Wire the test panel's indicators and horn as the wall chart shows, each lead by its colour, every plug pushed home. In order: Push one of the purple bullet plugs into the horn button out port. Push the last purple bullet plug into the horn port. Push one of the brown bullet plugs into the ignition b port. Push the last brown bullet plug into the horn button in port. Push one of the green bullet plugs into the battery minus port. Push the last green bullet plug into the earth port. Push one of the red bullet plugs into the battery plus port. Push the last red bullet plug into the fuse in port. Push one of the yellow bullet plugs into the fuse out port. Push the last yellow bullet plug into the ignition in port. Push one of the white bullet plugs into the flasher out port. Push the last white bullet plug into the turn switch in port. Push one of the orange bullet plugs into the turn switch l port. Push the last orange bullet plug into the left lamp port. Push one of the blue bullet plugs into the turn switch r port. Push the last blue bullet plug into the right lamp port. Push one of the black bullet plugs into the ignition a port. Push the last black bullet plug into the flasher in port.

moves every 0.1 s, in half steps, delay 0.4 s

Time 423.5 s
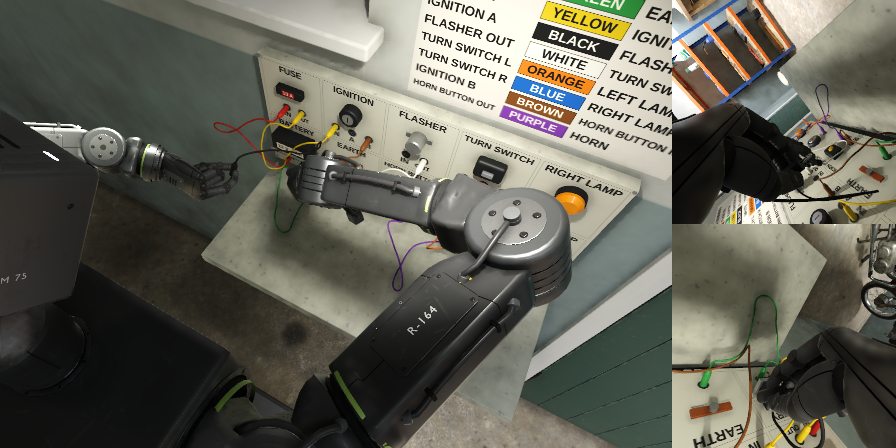C558 R487663379536546582423563498003t511531605i520545606m506547606r491536547l482535543e539595301 L445656376580524555450476583007t513471605i520452605m505452605r492464547l482465543e330618353

R530502545524484452500e474510526
R530504545515490466500
R526504540
R518504526503498494500
Rt503514496i498493498m499493497
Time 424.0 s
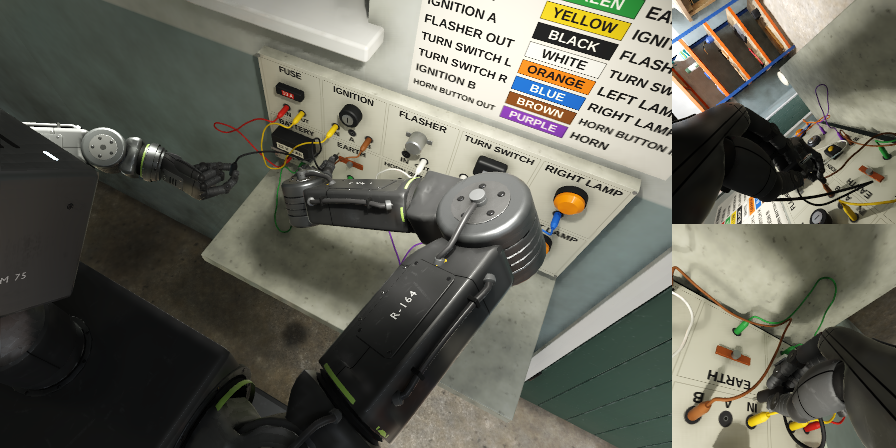C558 R490662386535508593458591508003t511531605i520545606m506547606r491536547l482535543e533597307 L445656376580524555450476583007t513471605i520452605m505452605r492464547l482465543e330618353

R504500502t502512497i499494498m499494498
hold
Rt502512496
Rm500493497
R502498500498502500500
